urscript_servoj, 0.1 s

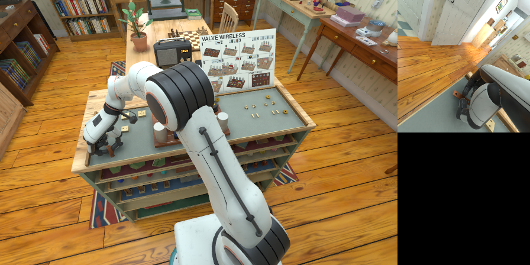R joints -28 36 87 26 72 -128, 527 409 13, -1 3 -100, -37 93 3, 1, tips 24 49 154, 26 81 156, 9 62 97, -14 57 87, -30 57 78. Torso joints 461. Base. Camera 16 141 672, 62 -14 -77, -23 -97 0
servoj([-0.4862, 0.6370, 1.5117, 0.4461, 1.2503, -2.2358])
rq_move(254)
set_thumb([0.024, 0.049, 0.154])
set_index([0.026, 0.081, 0.156])
set_middle([0.009, 0.062, 0.097])
set_ring([-0.014, 0.057, 0.087])
set_little([-0.030, 0.057, 0.078])
set_torso([0.461])
set_base([0.000, 0.000, 0.0000])

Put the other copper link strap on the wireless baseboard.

servoj([-0.4365, 0.6033, 1.5164, 0.4259, 1.2801, -2.2169])
rq_move(255)
set_thumb([0.025, 0.054, 0.152])
set_index([0.026, 0.076, 0.154])
set_middle([0.009, 0.062, 0.094])
set_ring([-0.015, 0.058, 0.083])
set_little([-0.030, 0.058, 0.076])
set_base([0.000, 0.000, -0.0001])
